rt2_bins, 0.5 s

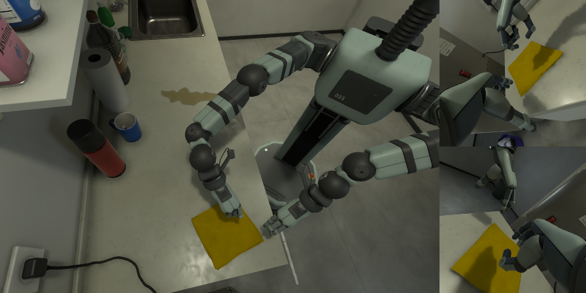R 642 -152 94, -3 22 -98, 42 89 18, 15, tips 14 20 90, 14 59 91, 5 37 62, -8 34 55. L 584 -18 89, 1 -1 -100, -93 37 -2, 81, tips 13 10 103, 18 -89 104, 3 -89 105, -11 -90 102. Camera 822 -136 755, -44 -22 -87, -55 83 7

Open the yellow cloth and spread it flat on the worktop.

0 145 175 108 93 122 173 206 128 128 128 128 128 128 128 128 128 128 128 128 135 130 98 128 127 117 0 128 128 128 128 128 128 128 128 128 128 128 128
